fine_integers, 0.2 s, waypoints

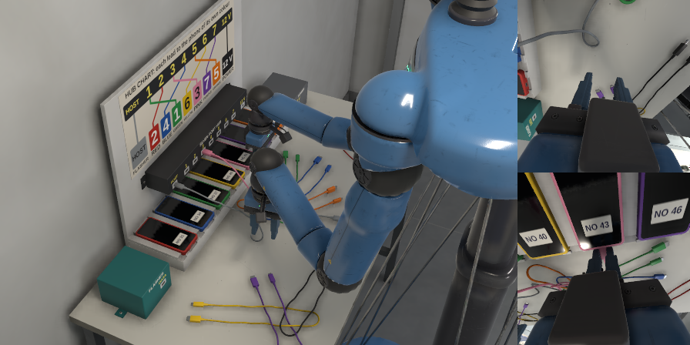R 555 -288 834, 0 0 -100, 0 -100 0, 11. L 406 -12 873, 0 0 -100, -99 -14 0, 41. Base. Camera -89 1055 2106, 32 -68 -66, -90 -44 1
55468,-28843,83430,31415,78,57,1125,40607,-1158,87280,-23700,20596,48,4101,0,0,0

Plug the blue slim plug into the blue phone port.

55383,-28898,83402,31401,59,13,25,42156,-5425,87049,-20497,23781,47,3201,1,4,2
